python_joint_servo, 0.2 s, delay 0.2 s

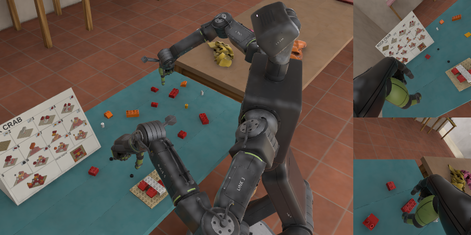R joints 93 52 -125 82 -121 72 -62, 526 -460 128, -1 0 -100, 27 -96 0, 29, tips 15 16 124, 15 77 125, 7 44 74, -10 40 66, -21 39 59. L joints 58 82 -43 128 84 -69 19, 401 288 335, 0 0 -100, -90 44 0, 22, tips 15 -21 124, 15 -73 125, 6 -44 74, -10 -40 66, -22 -40 59. Torso joints 476. Base. Camera 93 977 1164, 18 -74 -65, -96 -27 4
right.servo_j([1.627, 0.909, -2.174, 1.424, -2.111, 1.255, -1.086])
right.gripper.move(0.029)
right.move_thumb(0.015, 0.016, 0.124)
right.move_index(0.015, 0.077, 0.125)
right.move_middle(0.007, 0.044, 0.074)
right.move_ring(-0.010, 0.040, 0.066)
right.move_little(-0.021, 0.039, 0.059)
left.servo_j([1.009, 1.433, -0.749, 2.227, 1.472, -1.209, 0.336])
left.gripper.move(0.022)
left.move_thumb(0.015, -0.021, 0.124)
left.move_index(0.015, -0.073, 0.125)
left.move_middle(0.006, -0.044, 0.074)
left.move_ring(-0.010, -0.040, 0.066)
left.move_little(-0.022, -0.040, 0.059)
torso.move(0.476)
base.move(0.000, 0.000, 0.000)

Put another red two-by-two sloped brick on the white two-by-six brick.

right.servo_j([1.508, 0.979, -2.165, 1.249, -2.214, 0.682, -1.664])
right.move_index(0.015, 0.078, 0.125)
right.move_ring(-0.010, 0.041, 0.066)
right.move_little(-0.021, 0.039, 0.060)
left.servo_j([1.005, 1.430, -0.743, 2.226, 1.471, -1.214, 0.335])
left.gripper.move(0.023)
left.move_middle(0.006, -0.044, 0.075)
left.move_little(-0.021, -0.040, 0.059)
